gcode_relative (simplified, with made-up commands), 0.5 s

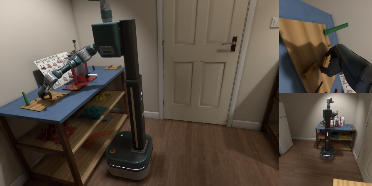R 593 180 784, 16 -39 -91, 93 38 0, 21, tips 14 22 124, 17 72 125, 6 44 70, -10 40 62, -21 40 56. Base. Camera -496 1119 1349, 28 -86 -43, -96 -27 -7

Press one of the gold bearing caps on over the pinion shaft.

G91 G1 X0.6 Y-4.1 Z25.7 A0.0 B0.0 C0.0 S6.0
M100 (middle) 0.0 0.1 -4.6
M100 (ring) 0.2 0.8 -3.0
M100 (little) -0.7 0.4 -3.1
